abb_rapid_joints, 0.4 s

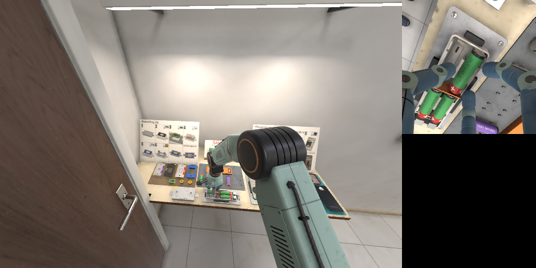R joints -17 41 95 -3 37 22, 497 156 35, 0 1 -100, 100 -6 0, 37, tips 0 -27 147, 23 13 147, -23 13 147. Torso joints 292. Base. Camera 59 212 737, 81 2 -58, 3 -100 0
MoveAbsJ [-16.6,41.3,95.5,-2.7,36.7,22.0], vmax, fine, tool0;
g_MoveTo 37.4;
Set_thumb [0.0,-26.5,146.7];
Set_index [23.1,13.4,146.8];
Set_middle [-23.3,13.2,146.7];
Set_torso [292.5];
Set_base [0.0,0.0,0.0];

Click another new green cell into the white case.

MoveAbsJ [-16.9,39.6,96.9,-2.7,37.1,22.2], vmax, fine, tool0;
g_MoveTo 37.0;
Set_thumb [0.0,-26.4,146.9];
Set_index [23.0,13.0,146.7];
Set_middle [-23.3,13.0,146.5];
Set_base [0.1,0.0,0.0];
